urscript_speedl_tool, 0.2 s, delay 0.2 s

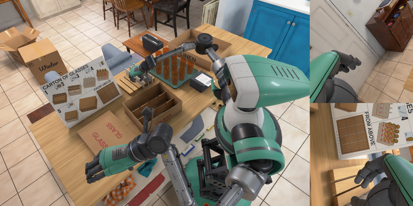R -159 876 969, 2 94 35, -100 -1 7, 22, tips 15 28 124, 24 65 125, 6 65 125, -10 40 66, -21 39 59. L -162 574 247, -27 96 -3, 95 27 13, 96, tips 15 12 123, 21 -106 124, 4 -106 125, -13 -107 122, -28 -104 102. Base. Camera 1029, -4 75 66, 100 5 0

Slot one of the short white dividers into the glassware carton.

speedl(in_tool([-0.121, 0.027, 0.045, -0.23, 0.03, -0.67]), a=5) # right
rq_move(198) # right
set_thumb([0.000, 0.000, 0.000]) # right
set_index([0.000, 0.000, 0.000]) # right
set_middle([0.000, 0.000, 0.000]) # right
set_ring([0.000, 0.000, 0.000]) # right
set_little([0.000, 0.000, 0.000]) # right
speedl(in_tool([0.000, 0.000, 0.000, 0.00, 0.00, 0.00]), a=5) # left
rq_move(0) # left
set_thumb([0.000, 0.000, 0.000]) # left
set_index([0.000, 0.000, 0.000]) # left
set_middle([0.000, 0.000, 0.000]) # left
set_ring([0.000, 0.000, 0.000]) # left
set_little([0.000, 0.000, 0.000]) # left
set_base([0.000, 0.000, 0.00])
